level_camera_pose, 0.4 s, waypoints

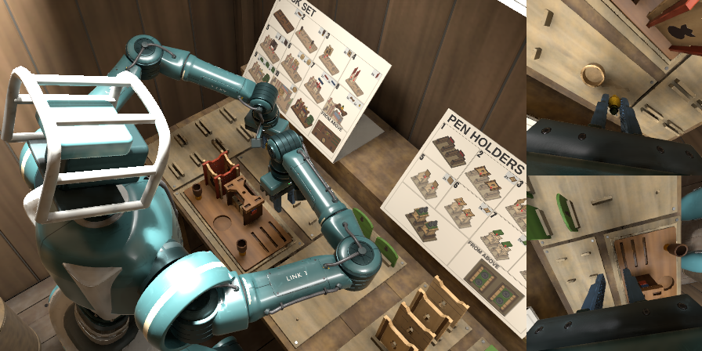R 47 1076 722, 2 100 -4, -81 0 -59, 32. L 10 1115 940, 7 99 11, -87 1 49, 20. Base. Camera 1191, 0 80 60, 100 1 0
R512769430502600496419500441032 L503779485507599511413501549020 B500500500

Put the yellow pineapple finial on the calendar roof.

R541776417500600499419499441032 L491765456510599508434500575000
